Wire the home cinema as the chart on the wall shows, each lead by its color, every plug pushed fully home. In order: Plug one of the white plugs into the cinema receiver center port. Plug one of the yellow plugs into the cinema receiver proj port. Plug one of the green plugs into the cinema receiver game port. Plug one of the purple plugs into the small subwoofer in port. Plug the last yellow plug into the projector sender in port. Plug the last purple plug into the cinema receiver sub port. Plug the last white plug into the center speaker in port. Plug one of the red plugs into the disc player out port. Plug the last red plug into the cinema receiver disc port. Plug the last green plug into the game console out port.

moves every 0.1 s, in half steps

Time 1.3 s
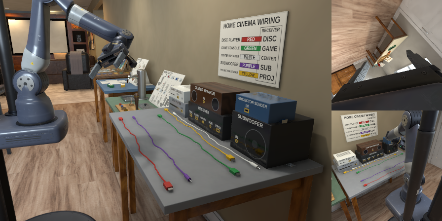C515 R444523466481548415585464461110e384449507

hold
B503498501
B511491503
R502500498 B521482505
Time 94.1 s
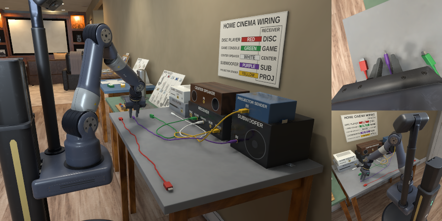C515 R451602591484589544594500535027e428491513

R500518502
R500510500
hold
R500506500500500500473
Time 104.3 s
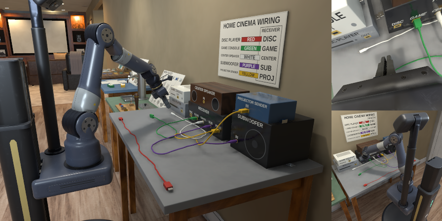C515 R503585581546587518536500407004e431491512

R509516596500500498500
R516516588
R518514573
R517512558
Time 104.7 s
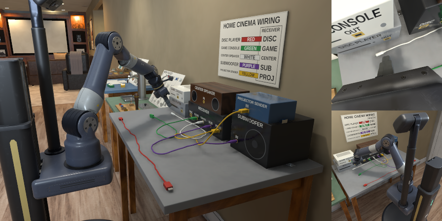C515 R505589601547587517536499407000e437499526

R516508538
R510504521
R505500511
hold
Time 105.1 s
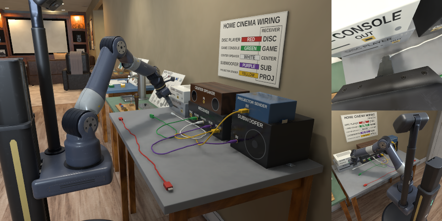C515 R508590607547587518536499407000e440502531

hold
hold
hold
hold
R500498496
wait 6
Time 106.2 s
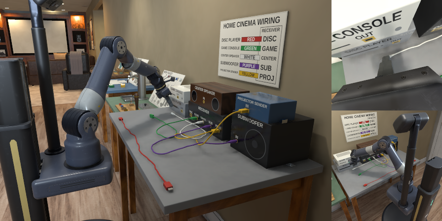C515 R508590607547587518536500407000e440502531

R508504499
R518514500
R530528504
R536536504
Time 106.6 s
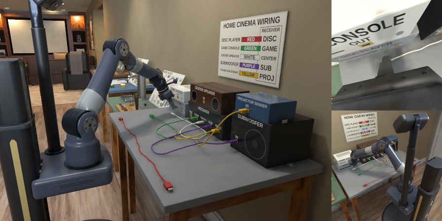C515 R513595608547587518536499407000e443505533

R530538504
R518534502
R510526499
R504518498
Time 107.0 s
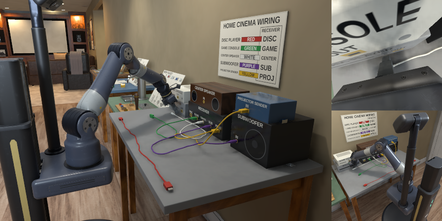C515 R516602608547587518536500407000e447509537

R493510495
R481504490
R469498486
R460498483
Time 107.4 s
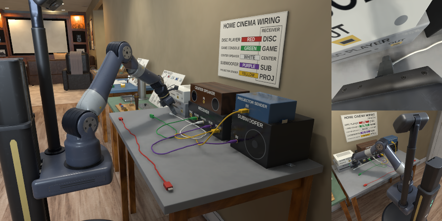C515 R513603607547587518536500407000e445508536

R456498483
R460498483
R468496484
R477490489500500502510
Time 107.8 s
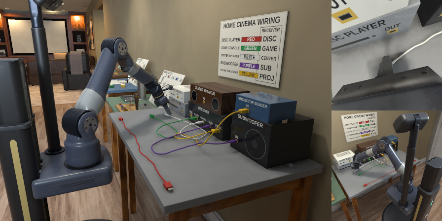C515 R505602604547586518537500407000e441504533

R489480495500494502508
R498472498500486500500
R500476496500476500500
R496486496500468500500
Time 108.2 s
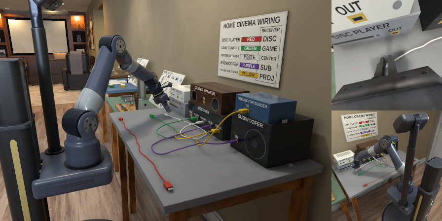C515 R503598603544587524549500413010e439501529

R495490495500464500500
R495492495500462500500
R495494495500462500505
R496492496502462500506
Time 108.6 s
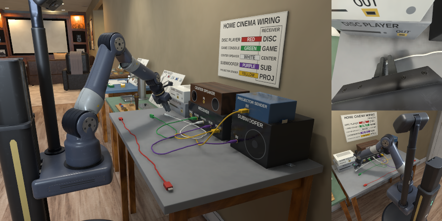C515 R502596603535587535571500430012e440499525

R495492495500460502500
R495494495500462502500
R495494495500462500500
R495494495500462500504
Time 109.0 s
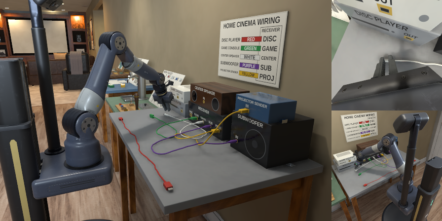C515 R501595602523587544588500453016e441498522

R493492495500460500500
R495492495500460500500
R495492495500460500500
R495494495500462500503
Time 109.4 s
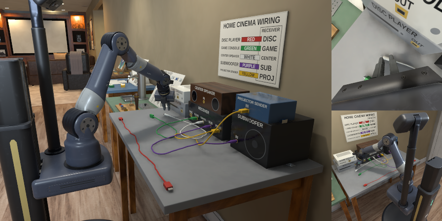C515 R500594602510587548598500480019e444498520

R493494495500462500500
R495494495500462500500
R495494495500462500500
R495494495500462500504
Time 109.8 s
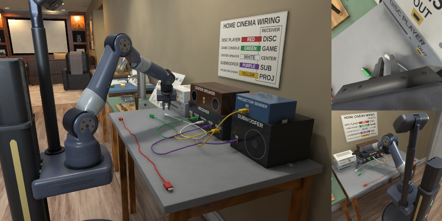C515 R499593601496587549600500509023e447500520

R495492495500462500500
R495494495500462500500
R495494495500462500500
R495494495500464500500
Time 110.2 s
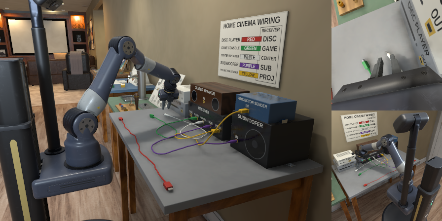C515 R498592600482587546593500537023e451503522

R495494495500472500500
R496496498500482500503
R498498498500490500500
R498498498
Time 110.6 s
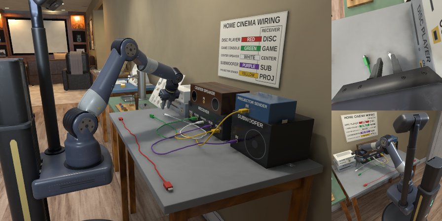C515 R497591600476587543588500548026e454505523

hold
hold
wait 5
R502508500500502500500
R508522503500502500504
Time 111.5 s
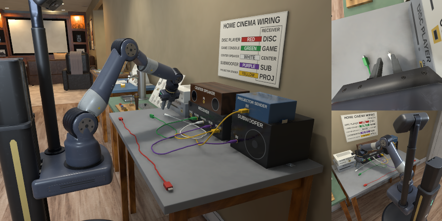C515 R498592600477587543588500548026e454505523

R509538507500502500500
R509546509500504500500
R505540509
R502530504
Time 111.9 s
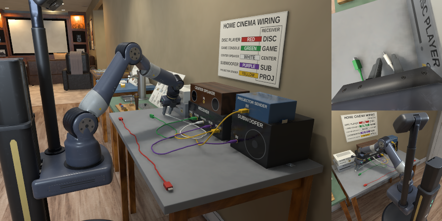C515 R500602603478587543589500546030e457509527

R500516502
R498508500
hold
hold
R498502498500500500470
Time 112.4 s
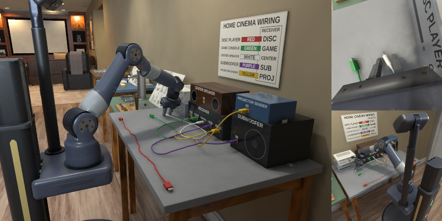C515 R500603603478587544589500546030e458510528

hold
hold
hold
hold
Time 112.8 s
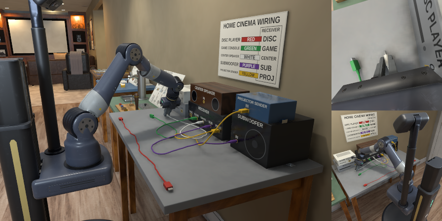C515 R499603603477587543589500546011e458510527

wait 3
R500496496
R499488494
R497474488500504500500
R496462481500508500500
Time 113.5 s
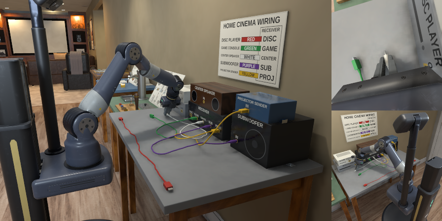C515 R499602602478587543589500546011e457508526

R495452475500516500500
R494448469500522500500
R494446463500530500500
R497450459500534500500
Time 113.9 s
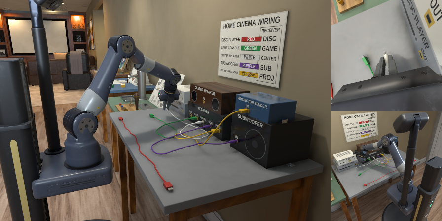C515 R498590596486587547596500530011e450500519

R499456456500536500500
R502460450500538500500
R504466446500538500500
R509472443500538500500
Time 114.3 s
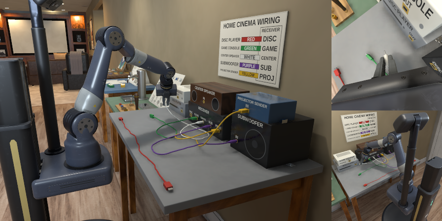C515 R499583587497587549600500505011e440493509

R511476443500538500500
R513478443500536500500
R517478442498536500500
R519480442498538500500
